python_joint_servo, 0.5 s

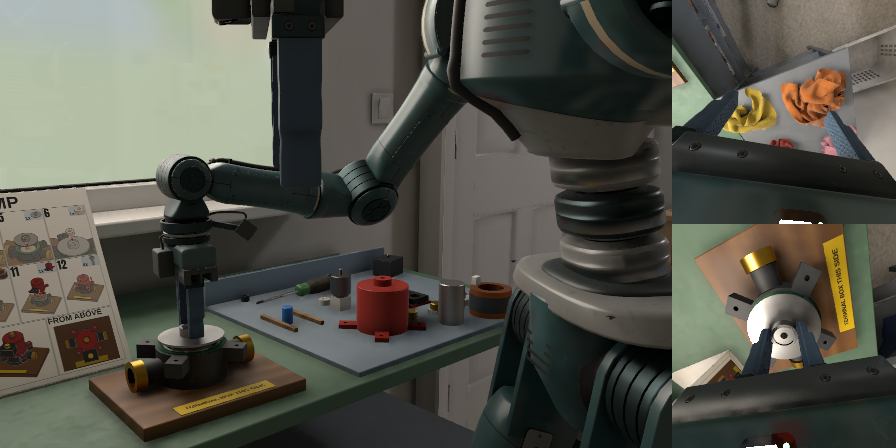R joints 27 26 -30 89 35 -101 4, 462 -232 93, -1 0 -100, -39 92 0, 31. L joints 103 72 -90 127 101 -97 56, 345 282 365, 0 0 -100, 0 100 0, 110. Torso joints 490. Base. Camera 369 683 393, -12 -98 -17, -99 12 0
right.servo_j([0.468, 0.455, -0.522, 1.561, 0.617, -1.767, 0.071])
right.gripper.move(0.031)
left.servo_j([1.790, 1.255, -1.564, 2.219, 1.756, -1.700, 0.977])
left.gripper.move(0.110)
torso.move(0.490)
base.move(0.000, 0.000, 0.000)

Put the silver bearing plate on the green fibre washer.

right.servo_j([0.460, 0.452, -0.526, 1.541, 0.609, -1.742, 0.063])
right.gripper.move(0.026)
